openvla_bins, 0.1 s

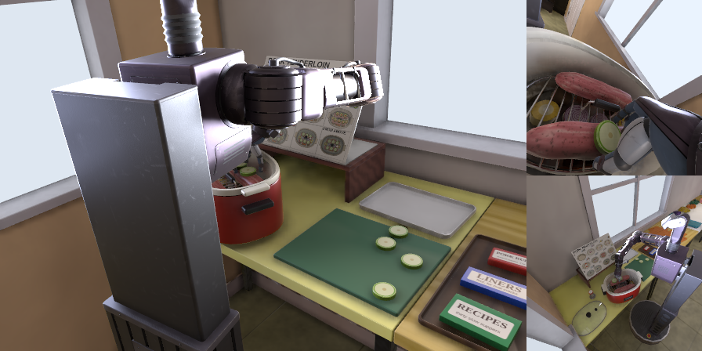R -44 -18 1189, 8 90 43, -99 4 10, 40, tips 13 4 105, 13 75 106, 5 36 62, -8 34 54, -18 32 49. Base. Camera 628, -8 -90 -43

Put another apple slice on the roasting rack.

128 126 127 128 128 128 126 128 128 128 128 128 128 128 128 128 128 128 128 128 128 128 128 128 128
